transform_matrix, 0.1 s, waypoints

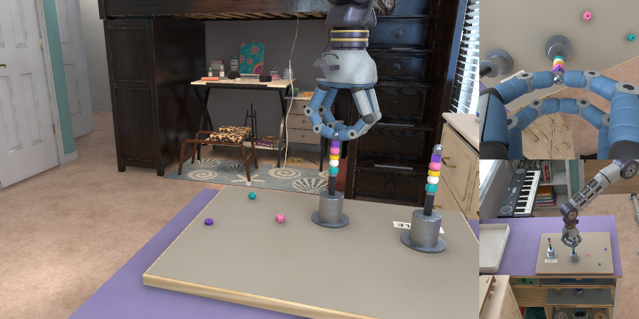R 951 18 168, 0 0 -100, -57 83 0, 7, tips 18 -12 130, 18 12 130, -18 6 130, -18 -5 130. Base. Camera 631 -570 334, 22 93 -30, 97 -23 0
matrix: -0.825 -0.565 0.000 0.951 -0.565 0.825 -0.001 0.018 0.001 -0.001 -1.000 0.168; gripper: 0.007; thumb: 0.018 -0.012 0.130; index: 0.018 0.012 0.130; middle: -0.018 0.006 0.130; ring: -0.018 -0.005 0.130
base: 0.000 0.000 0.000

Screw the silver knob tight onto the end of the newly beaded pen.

matrix: -0.960 -0.281 -0.001 0.953 -0.281 0.960 -0.002 0.014 0.001 -0.001 -1.000 0.168; gripper: 0.000; thumb: 0.018 -0.007 0.127; index: 0.018 0.005 0.126; middle: -0.018 -0.001 0.126; ring: -0.018 0.002 0.126
